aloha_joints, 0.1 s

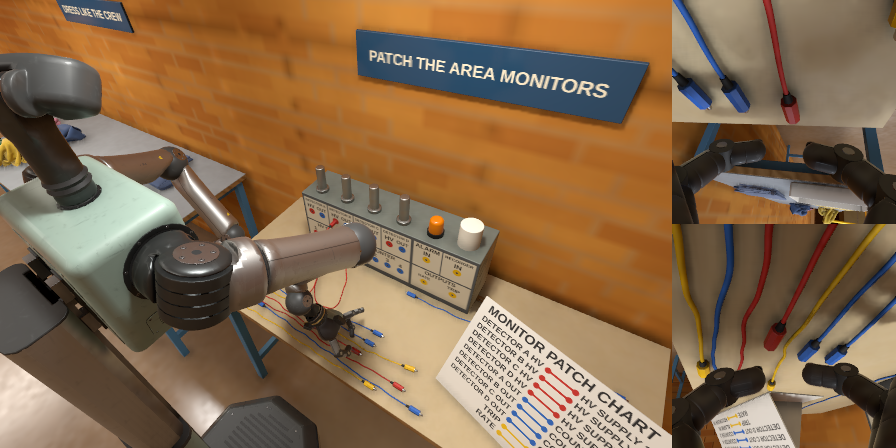R joints 67 15 -133 96 -81 -43 168, 382 -267 44, 26 -51 -82, 92 40 4, 26, tips 0 -23 129, 23 98 133, 0 21 131, -23 102 129. L joints 68 23 -132 97 -79 -45 170, 377 319 46, 21 54 -82, -96 25 -9, 27, tips 0 23 129, 23 -101 131, 0 -21 131, -23 -100 132. Torso joints 926. Base. Camera -61 -646 1071, 56 48 -68, 59 -80 -9
[1.180, 0.408, -2.303, 1.702, -1.371, -0.785, 2.969, 0.21, 0.000, 0.023, 0.129, 0.023, -0.101, 0.131, 0.000, -0.021, 0.131, -0.023, -0.100, 0.132, 1.177, 0.261, -2.324, 1.674, -1.407, -0.756, 2.931, 0.21, 0.000, -0.023, 0.129, 0.023, 0.098, 0.133, 0.000, 0.021, 0.131, -0.023, 0.102, 0.129, 0.926, 0.000, 0.000, 0.000]

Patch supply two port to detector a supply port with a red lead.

[1.163, 0.393, -2.302, 1.663, -1.347, -0.786, 2.940, 0.21, 0.000, 0.023, 0.129, 0.023, -0.103, 0.128, 0.000, -0.021, 0.130, -0.023, -0.103, 0.128, 1.161, 0.256, -2.308, 1.632, -1.403, -0.730, 2.939, 0.21, 0.000, -0.023, 0.129, 0.023, 0.102, 0.129, 0.000, 0.021, 0.131, -0.023, 0.102, 0.130, 0.926, 0.000, 0.000, 0.000]
